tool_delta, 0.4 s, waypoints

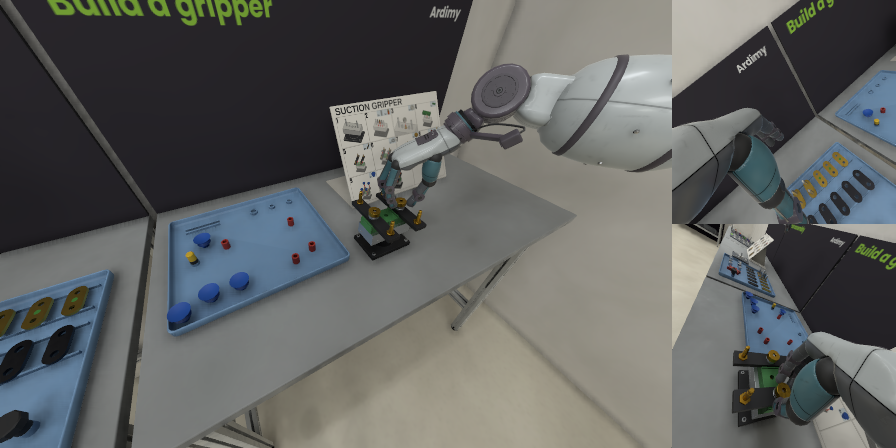R 158 311 439, -5 100 1, -99 -5 11, 22, tips 21 36 153, 34 79 155, 9 79 155. L -618 83 112, 0 100 0, 26 0 -97, 119, tips 21 14 152, 30 -130 154, 6 -130 154. Base. Head -15 42. Camera 439, 0 67 75, 100 0 0

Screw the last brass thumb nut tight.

R501499499501498556482t501514495i499491497m499491496 L500501500500500500500 B500500500 E501500
